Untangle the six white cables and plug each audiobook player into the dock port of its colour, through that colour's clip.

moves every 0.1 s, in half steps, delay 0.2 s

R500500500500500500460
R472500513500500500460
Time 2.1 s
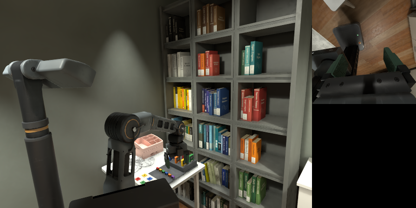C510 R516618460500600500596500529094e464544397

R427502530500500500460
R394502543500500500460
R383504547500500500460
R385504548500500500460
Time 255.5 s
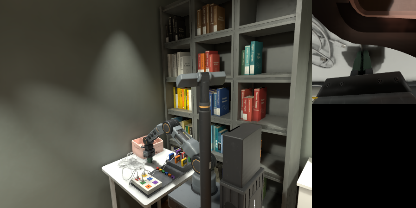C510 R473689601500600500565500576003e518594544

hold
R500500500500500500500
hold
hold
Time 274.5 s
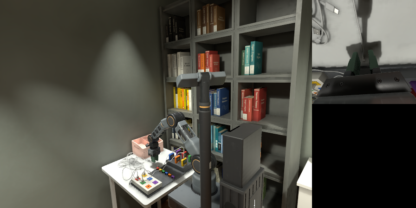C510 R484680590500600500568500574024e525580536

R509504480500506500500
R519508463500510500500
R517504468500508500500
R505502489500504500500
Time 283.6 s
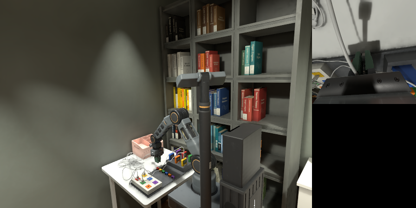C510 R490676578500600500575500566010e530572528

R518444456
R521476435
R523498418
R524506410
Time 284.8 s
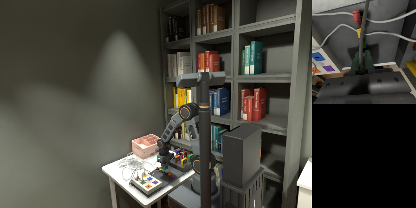C510 R502673546500600500575500566010e543560507

hold
hold
R500510500500500500508
R499520502
R499526502
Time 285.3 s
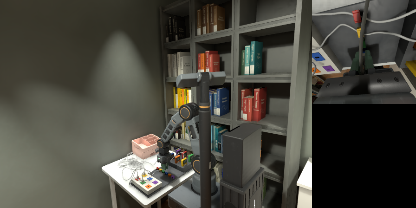C510 R502673546500600500575500566010e543560507

R501522503
R502514501
R500506500
hold
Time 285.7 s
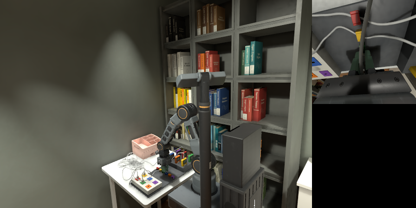C510 R502678547500600500575500566011e540561510

hold
hold
R498498504
R495498506
R494500508
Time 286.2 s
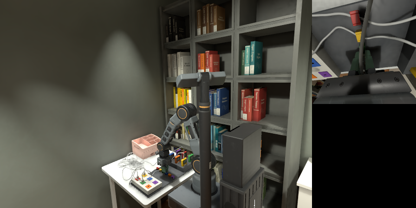C510 R502679547500600500575500566011e539562511

R494500508
R491500509502500501500
R491500509
hold
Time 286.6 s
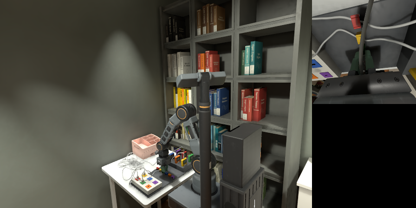C510 R501678548500600499575500566011e539562512

hold
hold
R498500504502500501490
hold
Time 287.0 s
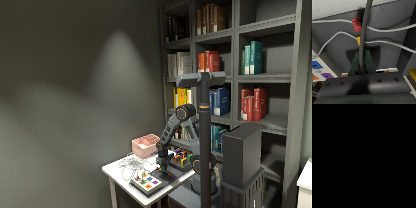C510 R501679549500600500575500566011e538562512

hold
R499498502500500500500
R501496498
R504490495
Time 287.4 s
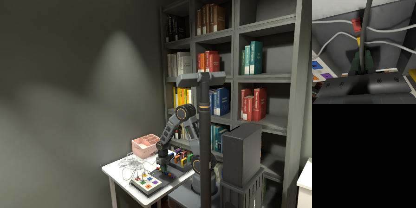C510 R501679549500600500575500566010e538562512

R505470494
R504454495
R502464496
R501486498
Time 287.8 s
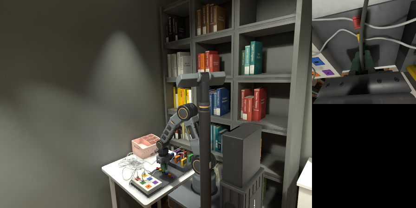C510 R501674548500600500575500566010e540561510

hold
hold
R512462499
R521422499
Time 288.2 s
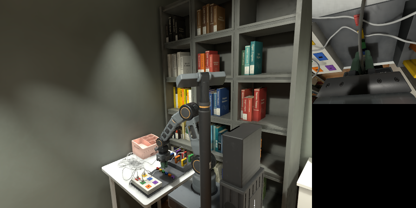C510 R501671548500600500575500566010e543560507

R528400497
R528406497
R532412502498500499500
R541420506
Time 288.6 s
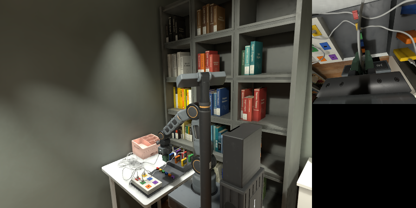C510 R506656547500600500575500566010e552557499

R555438519499500497500
R570456530499500497500
R582468538
R589474541499500497500
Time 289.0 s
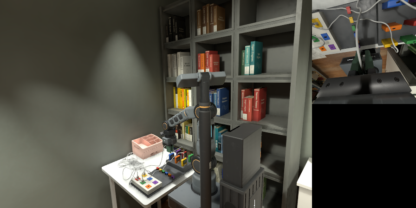C510 R515641550500600499575500566010e561557488

R588484543499500497500
R584496548
R579514552499500497500
R574530554
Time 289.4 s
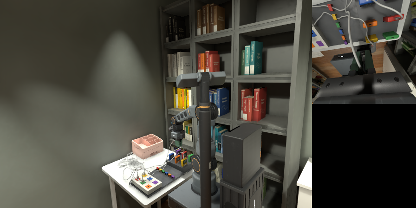C510 R533636558501600498575501566010e562557485

R566540553499500497500
R556544546
R541546535
R530548525
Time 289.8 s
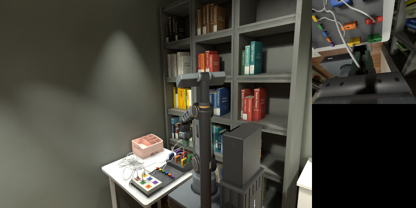C510 R548642569502600497575501566010e559557493

R521542516
R516536512
R510524507
R506516505
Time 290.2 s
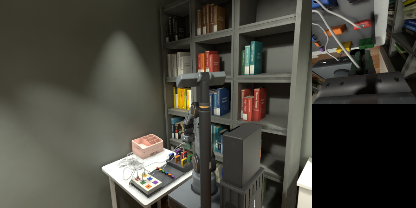C510 R553651574502600497575500566010e558557502

hold
hold
hold
R500508500494500508500
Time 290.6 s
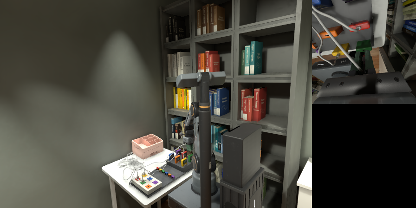C510 R555654575502600498575500566010e558558505

R501516498490502517500
R503520499488502521500
R501518498489500519500
R500516500492500512500
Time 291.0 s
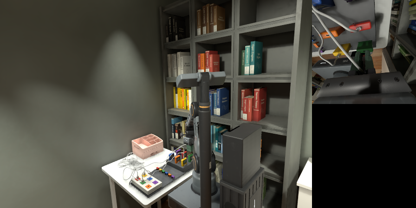C510 R555656575495600493576509565010e558558507

R500514500
R500508500
R500504500500500500500
hold
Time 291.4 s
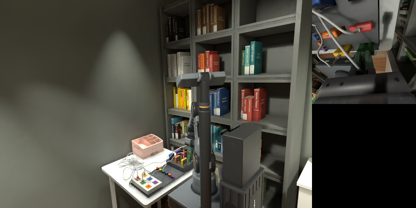C510 R555659575487599488575517564010e559559512

hold
R500504500
R500510500
hold
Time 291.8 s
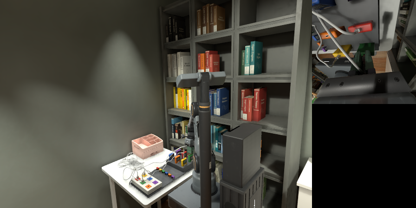C510 R555659575487599488575517564010e559559512

hold
hold
R500502500
R500504500
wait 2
R501504498
R504504495
R504504495
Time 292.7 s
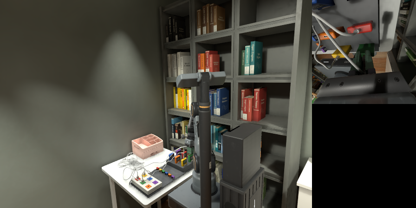C510 R555661575487599488575517564010e559560513

R504504495
R504504495
R504504495
hold
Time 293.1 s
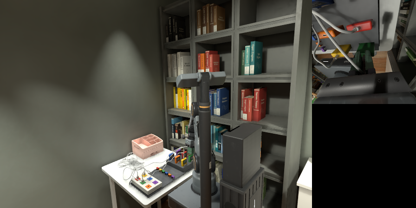C510 R556660574487598488575517564010e560560513

hold
R501504498
hold
hold
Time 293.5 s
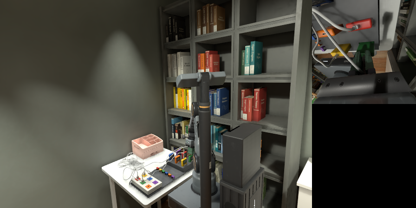C510 R556660573487598488575517564010e560559512

R501504503
R501504507
R501504512
R501504512
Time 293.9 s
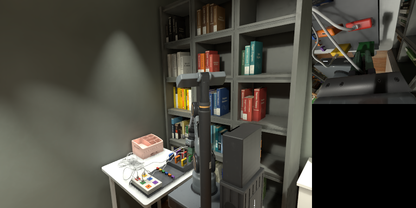C510 R556660574487598488575517564010e560560513

R500502509508500493500
R500504504514500484500
R500504500516500481500
R500504500515500483500
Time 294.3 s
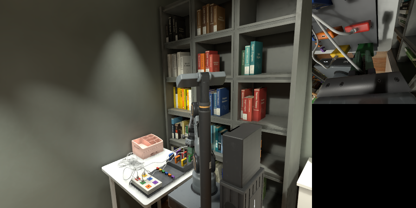C510 R556660575489599489575515564010e560560513

R498504499510500489500
R498506499
R497506497
hold
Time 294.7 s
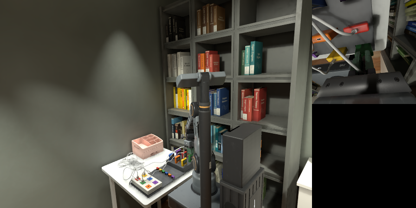C510 R556661575500600499576501565010e558559509

R498506499
hold
hold
R500508500
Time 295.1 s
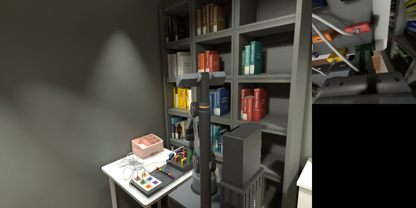C510 R555661575500600499576500565010e558558509

R500514500
R500518500
R500518500
R500516500
hold
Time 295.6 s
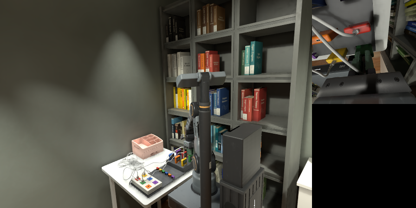C510 R555662575500600499576500565010e558559509

hold
R500508500
R500500500
R500492500
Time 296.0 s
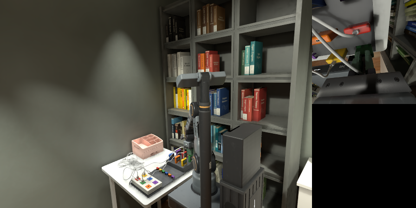C510 R555662575500600499576500565010e558559509

R500486500
R500488500
R500494500
hold
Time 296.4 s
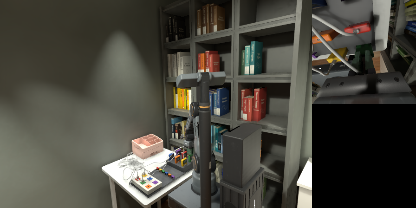C510 R555661575500600499576500565010e558559508

hold
hold
R499506502
R500512500
R500510500
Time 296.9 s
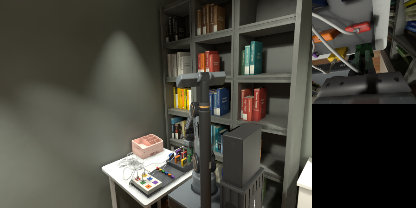C510 R555660575500600499576500565010e558558508

hold
hold
hold
R500500500500500500515
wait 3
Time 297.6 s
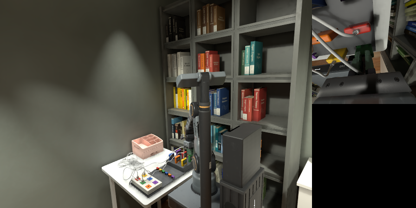C510 R555662575500600499576500565010e558559509

hold
hold
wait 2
R500472500
R500442500
